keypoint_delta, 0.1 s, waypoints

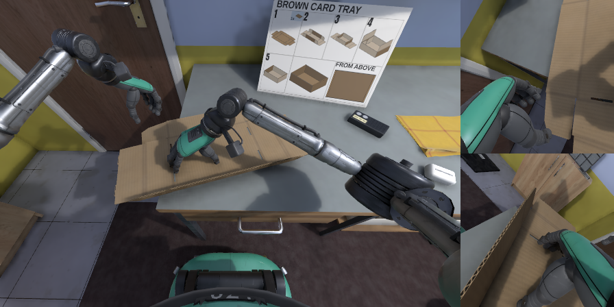R -99 423 250, -3 100 0, -97 -3 -23, 96, tips 15 -12 122, 21 106 124, 4 106 125, -13 107 121, -28 104 102. L -262 370 400, -13 97 -22, -52 -25 -82, 55, tips 15 -13 124, 21 -82 126, 4 -83 125, -13 -84 122, -27 -86 109. Base. Head 0 44. Camera 1218, 0 82 57, 100 0 0

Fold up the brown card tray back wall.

R501506501491501496504500499t499505501i500501500m500499501r500499500l500500501 L513507528527484462490501483t500502500m500500500r500501500l500500500 B500500500 E498500
